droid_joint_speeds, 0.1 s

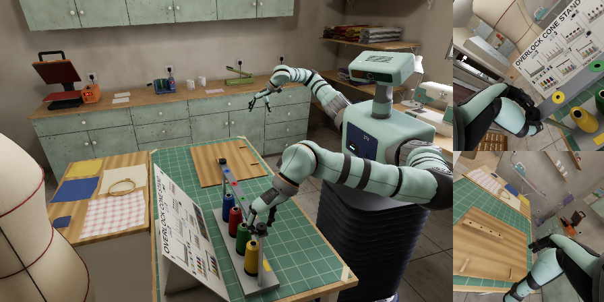R joints 137 116 -105 128 -130 103 -150, 400 -399 1142, 0 0 -100, 91 -42 0, 81, tips 13 -10 103, 18 89 104, 3 90 105. L joints 99 74 -74 80 104 -86 69, 629 349 1118, -1 0 -100, -97 -23 1, 30, tips 13 -18 105, 20 -61 105, 5 -61 105. Torso joints 230. Base. Camera 791 816 1607, -15 -86 -48, -98 19 -4

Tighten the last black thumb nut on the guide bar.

[0.00, 0.00, 0.00, 0.00, 0.00, 0.01, 0.00, 0.00, 0.000, 0.000, 0.000, 0.000, 0.000, 0.000, 0.000, 0.000, 0.000, 0.44, -0.48, -0.60, -0.28, 0.17, -1.25, 2.56, 0.60, 0.000, 0.000, 0.000, 0.000, -0.015, 0.001, 0.000, 0.000, 0.000, 0.000, 0.000, 0.000, 0.00]
